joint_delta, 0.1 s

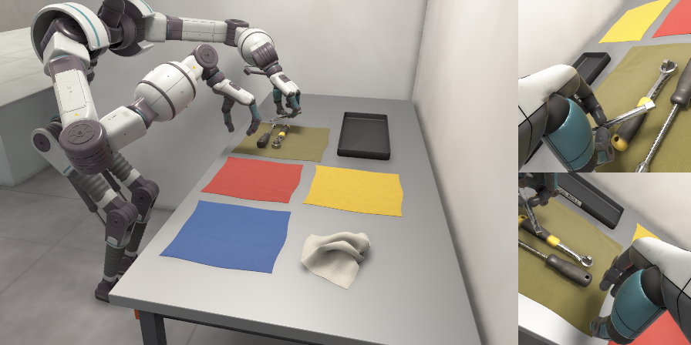R joints 78 48 -47 129 41 -95 58, 655 -163 943, 0 0 -100, 100 2 0, 45, tips 21 26 153, 30 91 155, 6 91 154. L joints 110 46 -88 109 52 -53 43, 777 63 913, 12 -4 -99, -85 51 -12, 0, tips 24 -44 133, 27 -69 135, 9 -56 79. Torso joints 406. Base. Camera 1040 -1446 1435, -22 87 -44, 97 24 0

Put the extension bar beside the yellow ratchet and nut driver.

R501500501500501499500501t500501500i500500500m500500500 L489472505531405422643500t501493497i501505497m500500500 T499 B500500500
